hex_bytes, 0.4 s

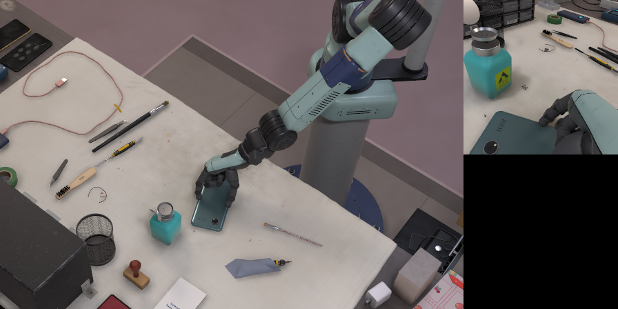R 38 1554 1060, -13 87 -47, -96 0 27, 37, tips 15 12 125, 16 85 126, 6 45 63, -11 43 56, -22 42 51. Camera 1574, 4 79 61, 100 -5 0

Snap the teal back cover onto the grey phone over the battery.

8008008008008008004827F963C7F47FC9947E38007FE86880A7DE8538007E3852
